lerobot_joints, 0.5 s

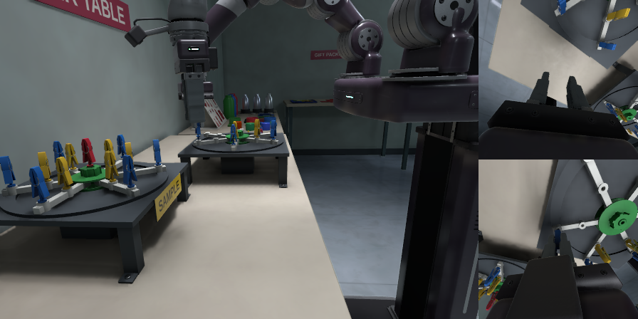R joints -10 43 20 68 0 48 70, 550 -103 168, 1 1 -100, -87 -49 -1, 11. L joints 6 5 62 58 0 56 -164, 474 234 234, -1 0 -100, 37 -93 0, 36. Torso joints 729. Base. Camera 347 750 291, 9 -96 -27, -100 -8 -3
{"right_j1.pos": -9.8, "right_j2.pos": 43.4, "right_j3.pos": 20.2, "right_j4.pos": 67.9, "right_j5.pos": 0.4, "right_j6.pos": 47.7, "right_j7.pos": 70.3, "right_grip.pos": 11, "left_j1.pos": 6.2, "left_j2.pos": 4.6, "left_j3.pos": 61.7, "left_j4.pos": 58.0, "left_j5.pos": 0.1, "left_j6.pos": 56.0, "left_j7.pos": -164.4, "left_grip.pos": 39, "t1.pos": 728.6, "forward.pos": 0.0, "left.pos": 0.0, "turn_left.pos": 0.0}

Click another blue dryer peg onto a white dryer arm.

{"right_j1.pos": -9.8, "right_j2.pos": 45.8, "right_j3.pos": 20.9, "right_j4.pos": 66.9, "right_j5.pos": 0.4, "right_j6.pos": 45.7, "right_j7.pos": 70.3, "right_grip.pos": 0, "left_j1.pos": 6.2, "left_j2.pos": 5.1, "left_j3.pos": 61.5, "left_j4.pos": 57.6, "left_j5.pos": 0.1, "left_j6.pos": 56.2, "left_j7.pos": -164.3, "left_grip.pos": 39, "t1.pos": 728.5, "forward.pos": 0.1, "left.pos": 0.1, "turn_left.pos": 0.0}
